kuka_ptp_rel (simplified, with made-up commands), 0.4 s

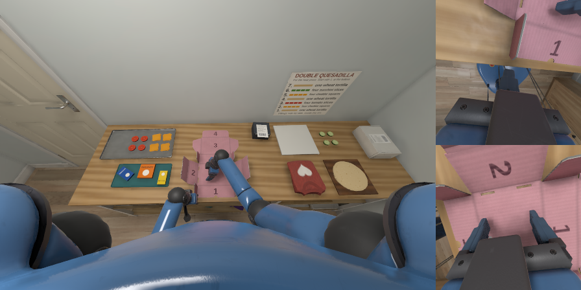R joints -27 12 73 19 -76 -67, 457 59 39, -1 35 -94, 100 2 0, 84. L joints -14 -28 115 8 -79 14, 279 134 53, 11 -17 -98, 1 -98 18, 0. Torso joints 797. Base. Head 0 57. Camera 101 0 909, 54 0 -84, 0 -100 0

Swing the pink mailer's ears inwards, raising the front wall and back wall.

R: PTP_REL {A1 -0.12, A2 1.05, A3 -3.85, A4 -0.58, A5 1.97, A6 0.06}
L: PTP_REL {A1 0.58, A2 1.30, A3 -2.65, A4 0.15, A5 1.21, A6 -0.78}
